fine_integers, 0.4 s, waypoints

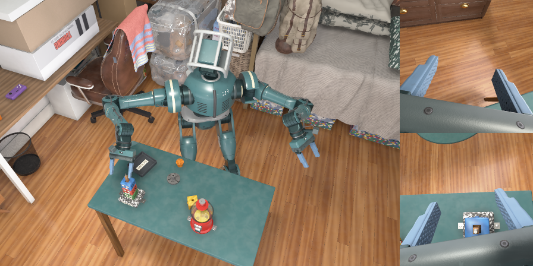R 467 -509 284, 58 -25 -77, -37 -93 1, 78. L 600 346 373, 60 38 -70, 54 -84 1, 78. Base. Camera 1367 -300 1553, -64 12 -76, 17 98 0
46694,-50860,28399,27830,-5297,9910,7768,59971,34646,37301,-26009,-7751,-11007,7750,0,0,0

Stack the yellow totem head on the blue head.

46704,-42092,23605,28885,-2461,10318,7768,59973,34648,37302,-26017,-7750,-11010,7750,-6,7,0
